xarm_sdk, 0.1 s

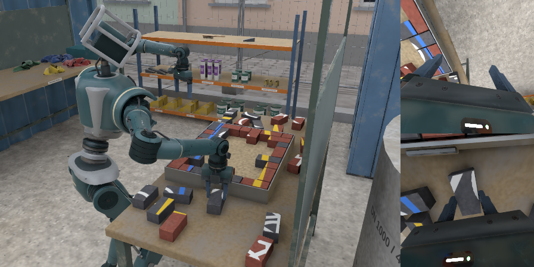R 220 -503 54, -1 1 -100, 65 -76 -1, 52. L 473 111 254, 0 0 -100, 0 100 0, 110. Base. Camera -469 -1368 811, 53 74 -41, 81 -58 0
right.set_servo_cartesian([219.9, -502.6, 53.5, -179.3, 0.2, 40.3])
right.set_gripper_position(400)
left.set_servo_cartesian([472.6, 111.3, 254.1, 180.0, 0.0, -180.0])
left.set_gripper_position(850)
base.move(0.0, 0.0, 0.0)

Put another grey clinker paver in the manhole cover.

right.set_servo_cartesian([224.4, -499.1, 98.2, -179.6, 0.2, 40.0])
right.set_gripper_position(315)
left.set_servo_cartesian([472.5, 111.6, 254.2, 180.0, 0.0, -180.0])
base.move(-0.2, 0.2, 0.0)
